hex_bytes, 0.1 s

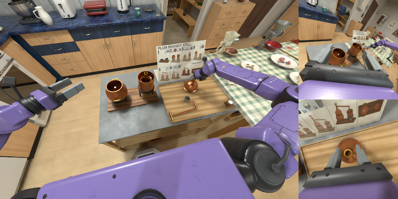R 350 564 553, -6 90 44, 99 -1 15, 46. L -318 319 279, 51 19 84, 85 -24 -47, 94. Base. Camera 1448, 0 84 54, 100 0 0

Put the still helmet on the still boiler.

800800800800800800EF8800800800800800800000800800800
